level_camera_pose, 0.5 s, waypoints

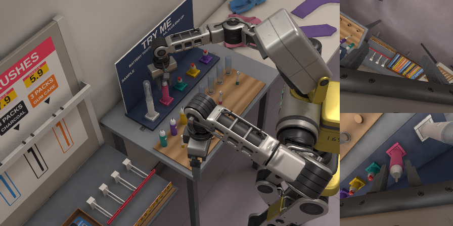R -133 1390 1288, 0 100 0, -89 0 -45, 36. L 6 1038 683, 0 100 0, -27 0 -96, 110. Base. Camera 1514, -6 77 63, 100 8 0
R467848572500600500411500455036 L501759421500600500473500404110 B500500500

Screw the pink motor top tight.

R467848572500600499490499400036
